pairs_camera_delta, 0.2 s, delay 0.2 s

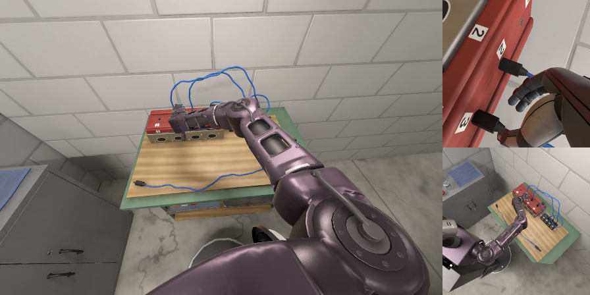R -167 -168 727, 43 -31 85, -88 -36 31, 31, tips 13 18 104, 20 61 105, 5 61 105, -8 34 54, -18 33 49. Base. Head -25 52. Camera 644, 0 -61 -79

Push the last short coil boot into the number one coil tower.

position x=-1 y=+0 z=-3 rotation rx=-0.1 ry=+0.0 rz=+0.0 grip=+1 thumb thumb_x=+0 thumb_y=+0 thumb_z=+0 index index_x=+0 index_y=+1 index_z=+0 middle middle_x=+0 middle_y=+0 middle_z=+0 ring ring_x=+0 ring_y=+0 ring_z=+2 little little_x=+0 little_y=+0 little_z=+0 | base forward=+0 left=+0 turn_left=+0.0
